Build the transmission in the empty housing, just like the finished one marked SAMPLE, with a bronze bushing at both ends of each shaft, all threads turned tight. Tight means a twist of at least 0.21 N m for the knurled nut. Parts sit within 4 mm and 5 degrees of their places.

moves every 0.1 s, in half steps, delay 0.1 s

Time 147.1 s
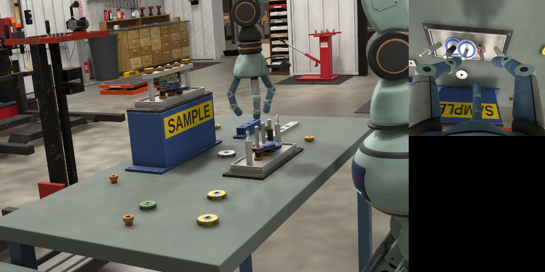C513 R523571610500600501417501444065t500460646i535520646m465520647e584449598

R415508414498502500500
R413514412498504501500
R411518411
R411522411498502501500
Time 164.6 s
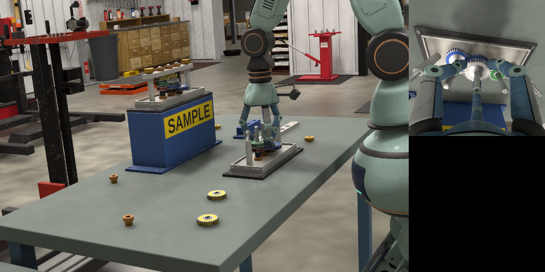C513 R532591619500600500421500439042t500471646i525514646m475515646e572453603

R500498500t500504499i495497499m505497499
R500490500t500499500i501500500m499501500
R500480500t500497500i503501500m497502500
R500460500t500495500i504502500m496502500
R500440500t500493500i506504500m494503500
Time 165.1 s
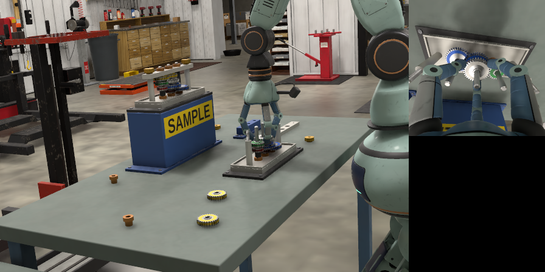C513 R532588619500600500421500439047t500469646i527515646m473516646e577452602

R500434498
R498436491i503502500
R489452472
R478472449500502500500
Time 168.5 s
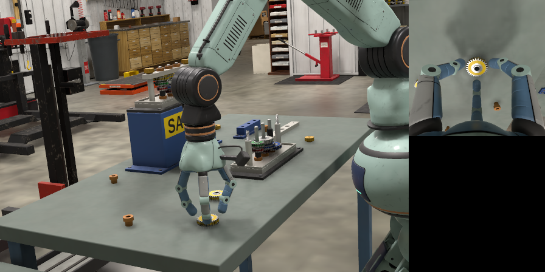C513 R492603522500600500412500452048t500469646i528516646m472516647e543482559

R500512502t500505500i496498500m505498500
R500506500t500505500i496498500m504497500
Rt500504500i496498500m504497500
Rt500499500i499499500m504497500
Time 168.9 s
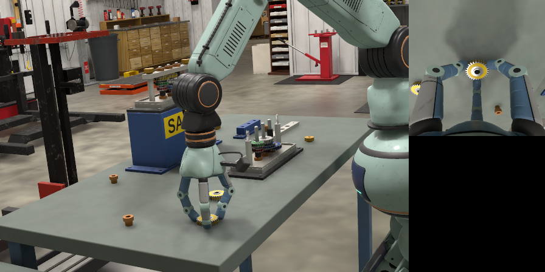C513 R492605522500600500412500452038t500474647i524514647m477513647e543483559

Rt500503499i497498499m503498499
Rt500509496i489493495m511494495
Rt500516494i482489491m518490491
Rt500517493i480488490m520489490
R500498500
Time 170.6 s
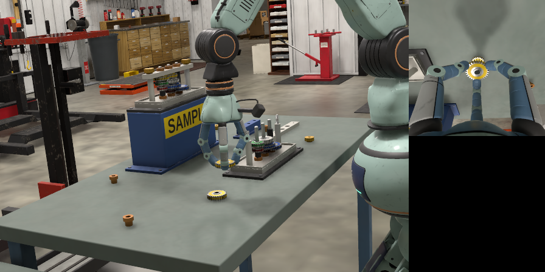C513 R506584561500600499412499452035t500476646i522514646m478512646e563458585

R537464615
R537468613
R539470613
R539472613
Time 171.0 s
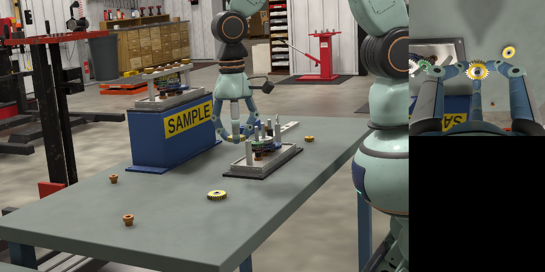C513 R515577586500600499412499452035t500476646i522514646m478512646e576451594

R536478610
R532486601i482487491m520489490
R528492586
R522496568
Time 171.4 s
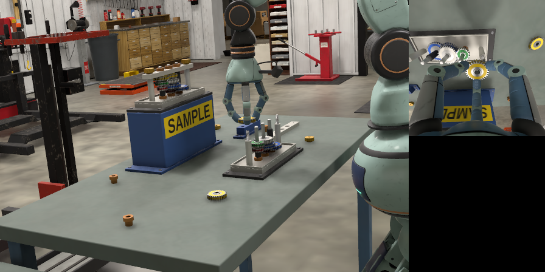C513 R523573608500600499412499452035t500475646i522513646m478512646e583449598

R513498547
R507500529
R503500513
R501498504502500500500
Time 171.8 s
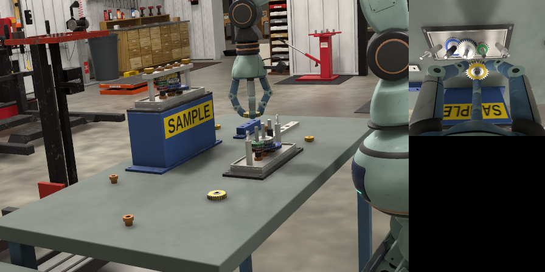C513 R525573617500600499412500452034t500475646i523513646m479512646e584449599

R500498500
hold
hold
R500500500
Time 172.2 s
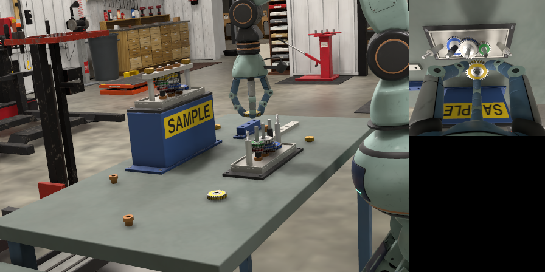C513 R525573617500600500412500452034t500475646i523513646m479512646e584449599

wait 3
R507502504
R517502506
R524504510
R528508511
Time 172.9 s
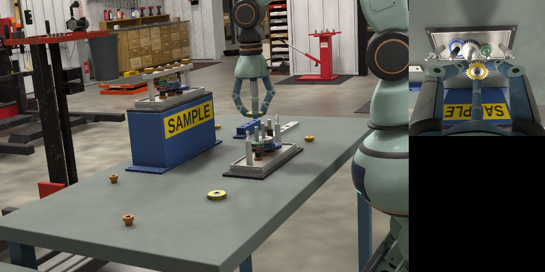C513 R529573619500600500412500452034t500475646i523513646m479512646e585449599

R523514508
R513516505
R505516503
R502518500
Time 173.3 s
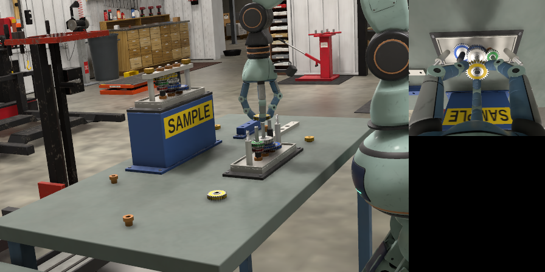C513 R532577620500600500412500452034t500475646i523513646m479512646e585449599

R500520500
R500524500
R500534498
R502540499
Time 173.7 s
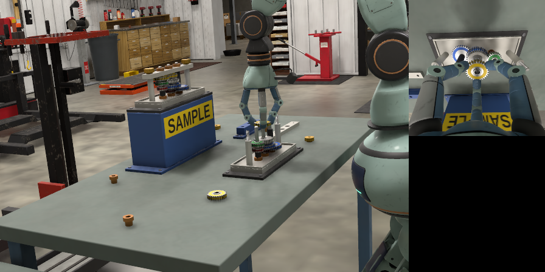C513 R532583620500600500412500452034t500475646i523513646m479512646e580450601

R502534500
R500522500
hold
hold
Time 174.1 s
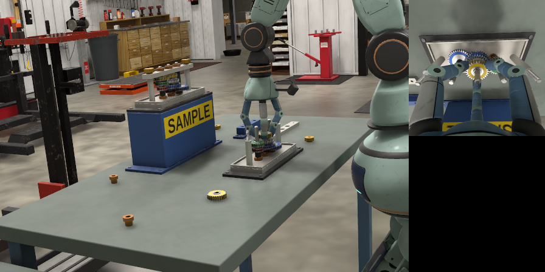C513 R532588620500600500412500452034t500475646i523513646m479512646e575452602

hold
Rt500512495i486490494m515491493
R500498500t500504498i495497498m505497498
R500490500t500499500i501500500m499501500
R500480500t500497500i503502500m497502500
R500460500t500495500i504502500m496502500
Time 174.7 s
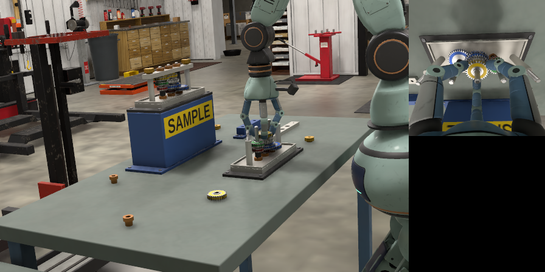C513 R532586620500600500412500452038t500474646i524514646m477513646e577451602

R499444498t500489500i509505500m490506500
R494442490i507504500m492505500
R489454479500502500500
R476474455500504500500m498501500
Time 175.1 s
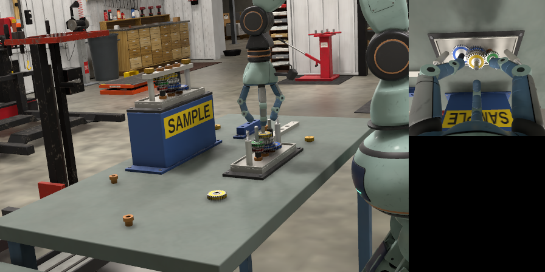C513 R531575618499600500412500452057t500463646i532518646m469518646e587448598

R462492430499506498500
R451506411499508498500
R444518397500512500500
R441528390498514501500
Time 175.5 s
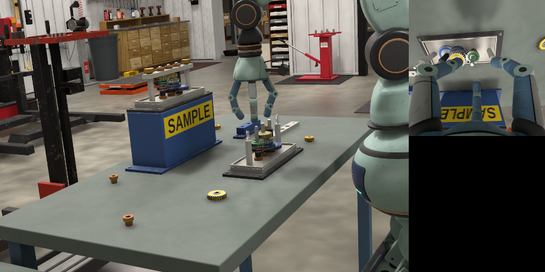C513 R523574602501600501410501457059t500462646i533519646m468519646e581450596

R441532390498514501500
R443538392498514501500
R445544393498514501500
R448548398498512501500
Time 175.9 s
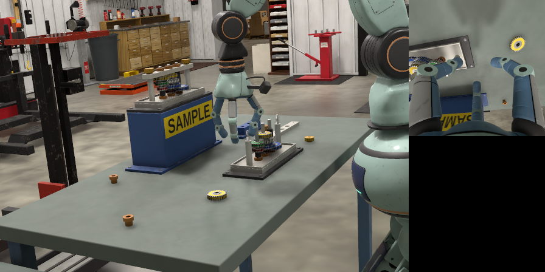C513 R510581579500600501406501467059t500462646i533519646m468519646e565456589

R452548407498510501500
R460546424
R470542447498504501500
R483534469
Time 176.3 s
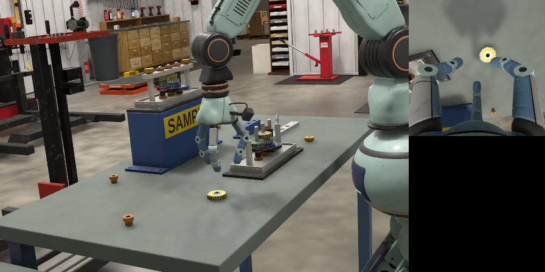C513 R500591561500600501404501473059t500462646i533519646m468519646e553465581

R492524483
hold
R500504500
hold
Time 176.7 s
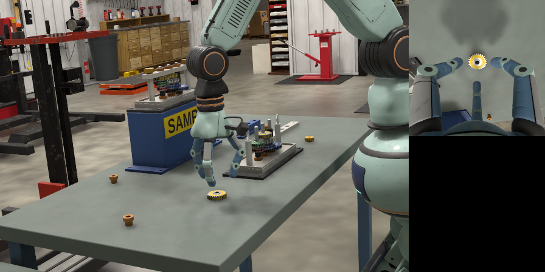C513 R498595558500600500403500474059t500462646i533519646m468519646e551467579

hold
hold
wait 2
R499522498t500504500i496498500m504498500
R499542498
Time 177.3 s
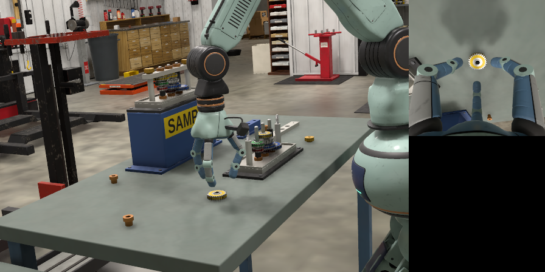C513 R498595558499600500403499474059t500462646i533519646m468519646e550468579

R498542500t500504500m504498500
R498534500t500504500i496498500m504498500
R500522500t500504500i496498500m504498500
R500514500t500504500m504498500
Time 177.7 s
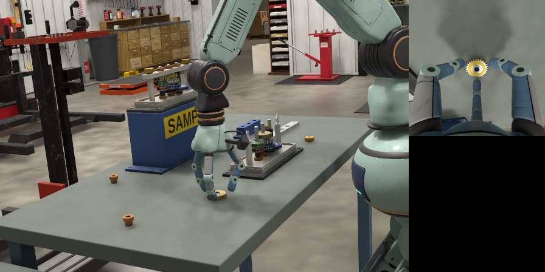C513 R498604557500600500403500474048t500468646i528516646m473516646e545472577

Rt500504500i497498500m503498500
Rt500504500i497498500m503498500
Rt500504500i497498500m503498500
Rt500504500i497498500m503498500
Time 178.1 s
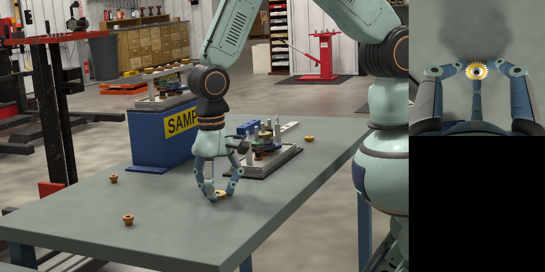C513 R498605558500600500403500474039t500473646i524514646m476514646e545472577

Rt500499500i496498500m501499500
Rt500503499i496498499m504498499
Rt500509497i489493495m512493495
R500500500t500516494i482490491m519489491
R502492500t500516493i481489490m520489490
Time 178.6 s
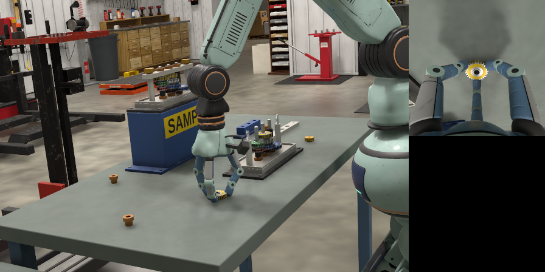C513 R498605557500600500403500474035t500475646i522512646m478513646e545472577

R501480504
R506466516
R514454533m518488490
R523442555t500514494
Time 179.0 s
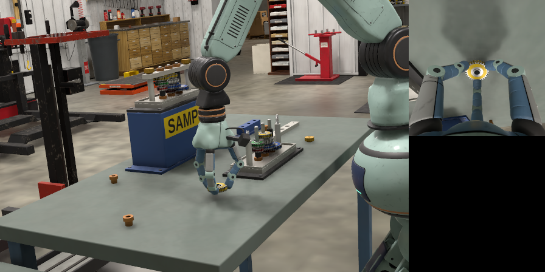C513 R500598561499600500404499474034t500475646i522513646m479513646e550468580

R529436573
R536436586
R540436595
R541438599
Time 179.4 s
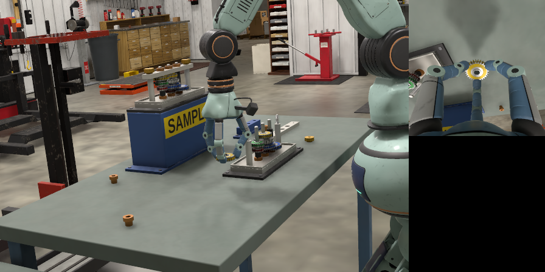C513 R507585579499600499404499474034t500475646i522513646m479513646e564457590

R542442602
R541454599
R538464594
R533478581
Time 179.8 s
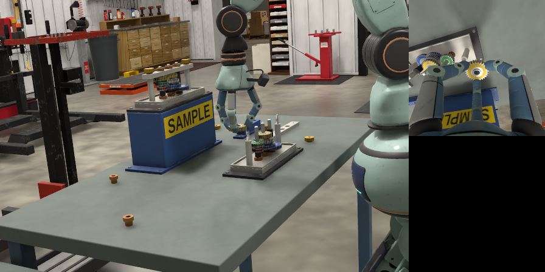C513 R516574600499600499404499474034t500475646i522512646m479513646e578451597

R525488564
R518496544
R510498525
R505500512
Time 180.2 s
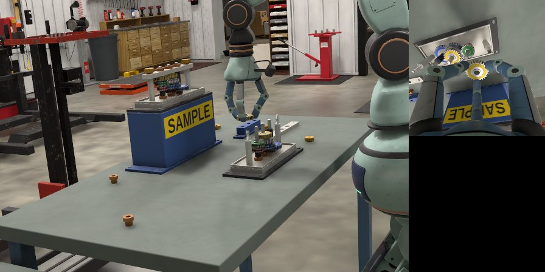C513 R521573610500600500403499474034t500475646i522512646m479513646e582450598

R501500504
hold
hold
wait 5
R508500500
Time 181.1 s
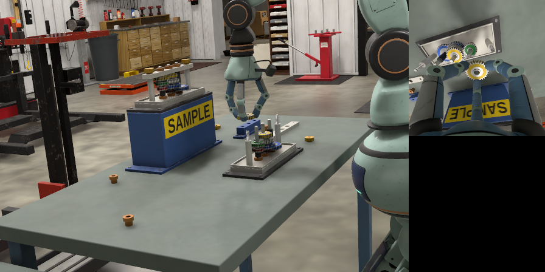C513 R521573611500600500403500474034t500475646i522512646m479513646e581450598

R516502500
R525506500
R527510501
R520512501
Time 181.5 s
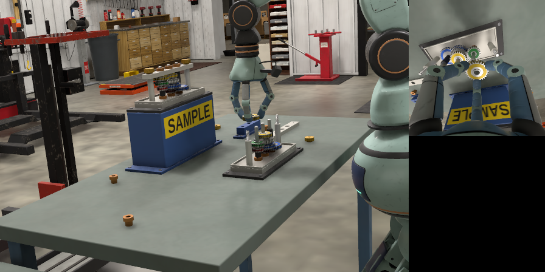C513 R526574611500600500403500474034t500475646i522512646m479513646e584449598

R510514501m517487491
R504518499
R500518498
R500520500
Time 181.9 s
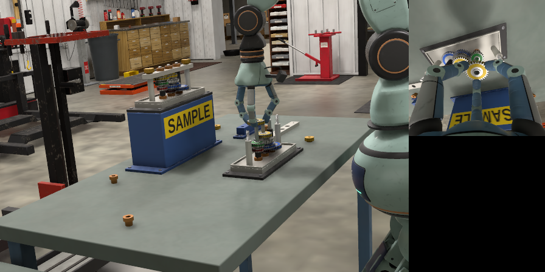C513 R527578611500600500403500474034t500475646i521513646m478512646e582450598

R500524500
R500532500
R500540498
R500532500
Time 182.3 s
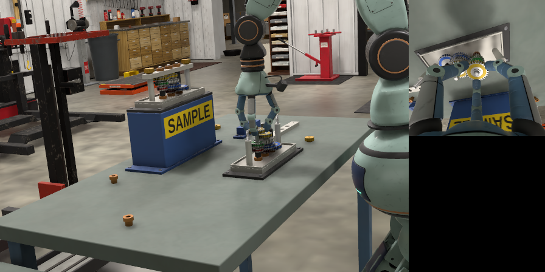C513 R527585610500600500403500474034t500475646i521513646m478512646e576452600

R500520500
R502510500
hold
hold
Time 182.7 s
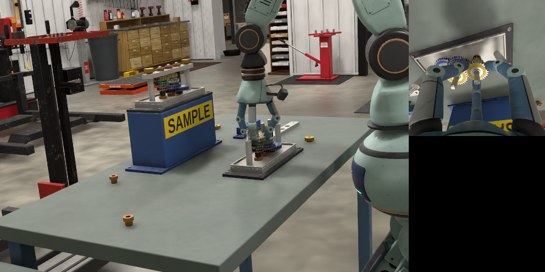C513 R527588610500600500403500474034t500475646i521512646m478512646e573453600

Rt500511496i486492494m514491494
R500496500t500504498i495497498m505497498
R500490500t500499500i501500500m499500500
R500482500t500497500i503502500m497501500
R500464500t500495500i504502500m496502500
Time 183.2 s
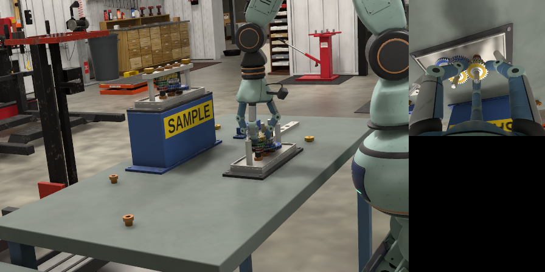C513 R527586610500600500404500474037t500473646i523513646m477513646e575452600

R500446502t500494500i505503500m495503500
R503446511500502500500t500496500
R506456524500504500500m498502500
R512470549500508498500
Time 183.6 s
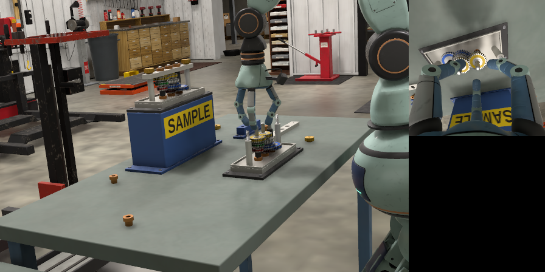C513 R528576612499600500403499475048t500467646i528516646m472515646e585449598

R519484573500514498500
R525496595500522500500
R530506609500526500500
R532512616502530499500
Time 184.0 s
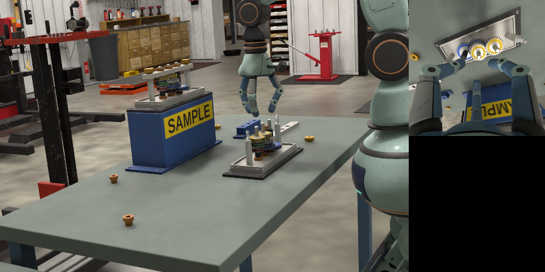C513 R532573629499600499401499487049t500467646i528516646m472516646e585449601

R533518620502534499500
R532522618502536499500
R532526618502536499500
R532530616502536499500
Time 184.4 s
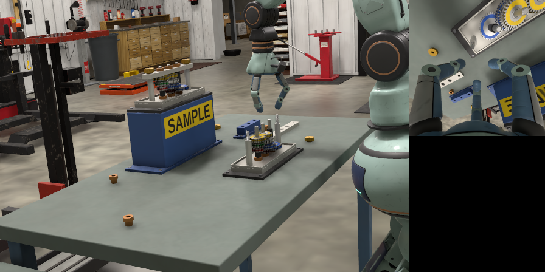C513 R539577654500600499401500512049t500467646i528516646m472516646e579452612

R532532616502536499500
R532534616502534499500
R533538614502532500500
R530540607502526500500
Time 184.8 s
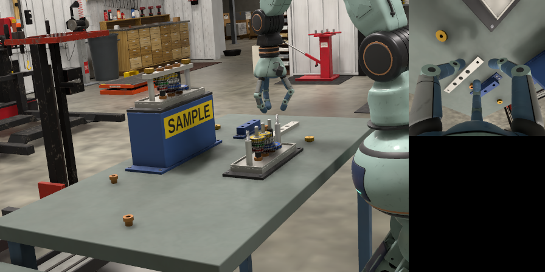C513 R546583679500600499407501537049t500467646i528516646m472516646e574459629

R527542596504522499500
R521540578504516499500
R514536557502510500500
R510528535502506500500
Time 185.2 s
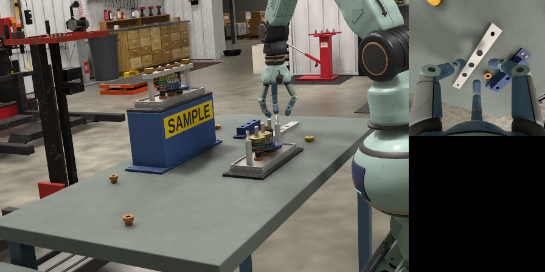C513 R552591698500600499414500550049t500467646i528516646m472516646e573468643

R504520517
R503510505
hold
hold
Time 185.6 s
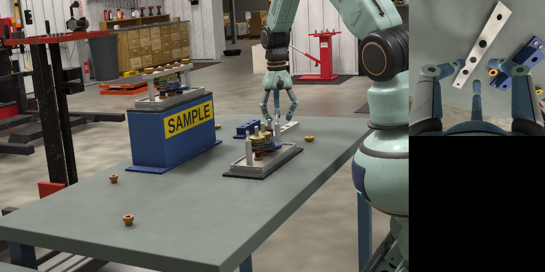C513 R553595701500600500414500552049t500467646i528516646m472516646e573469645

hold
Rt500496500i504502500m496502500
hold
Rm497502500
hold
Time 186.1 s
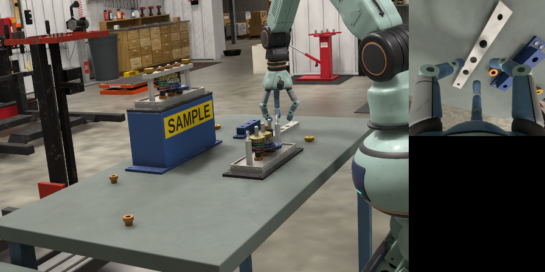C513 R553595701500600500414500552056t500464646i531518646m469518646e573469645

hold
hold
R500522500
R500544498
R499544498500502500500
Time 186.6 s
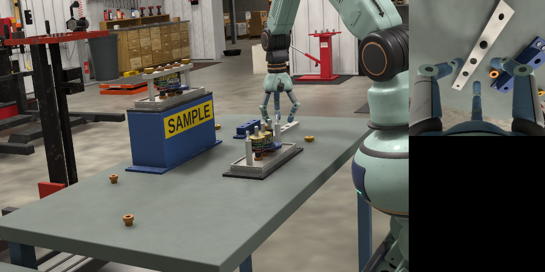C513 R553600701500600500414500552058t500463646i532518646m468518646e571472648

R498532500500502500500
R500522498
R500514500
R500506500
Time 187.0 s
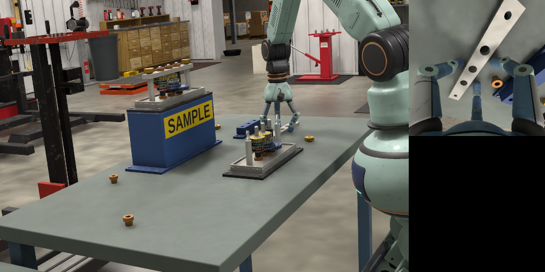C513 R553605701500600500415500552057t500463646i532518646m468518646e570475650

Ri500500501
hold
Rm499501501
Rt500504500i496498500m504498500
hold
Ri496497500m504498500
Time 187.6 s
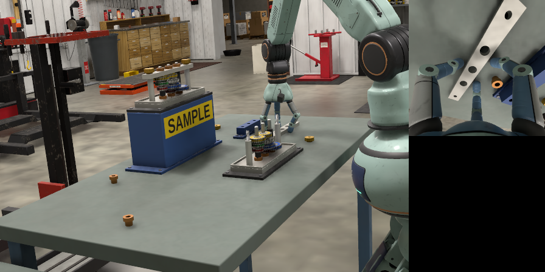C513 R552605701500600500415499552053t500466646i530517647m470517646e570474650

Rt500504500i496497500m504498500
Ri496498500m504498500
Rt500504500i496498500m504498500
Rt500499500i496498500m504498500
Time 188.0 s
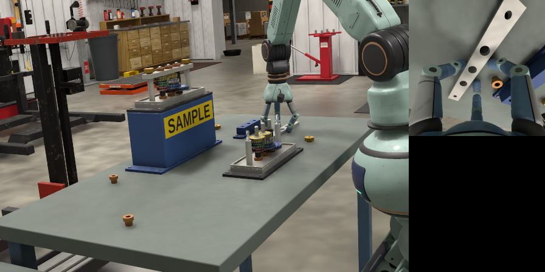C513 R552605701499600500415499552045t500470646i527515647m474515646e570474650

Ri496498500m504498500
Ri496498500m504498500
Ri496498500m504498500
Ri496498500m504498500
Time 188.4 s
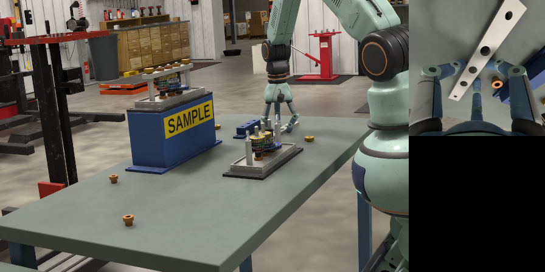C513 R552605701500600500415500552040t500468646i523513646m478513646e570474650

Rt500499500i496498500m504498500
Ri496498500m504498500
Ri496497500m504497500
Ri496497500m504497500
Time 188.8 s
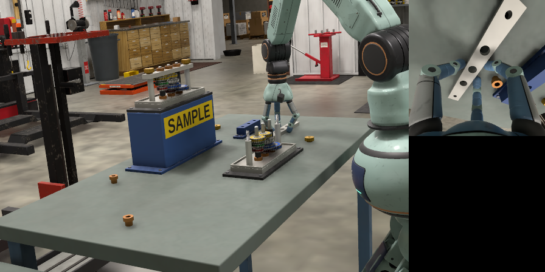C513 R552605701500600500415499552036t500467646i519511647m481511647e570474650

Ri496497500m504497500
Ri495497500m504497500
Ri495497500m499500500
Ri495497500
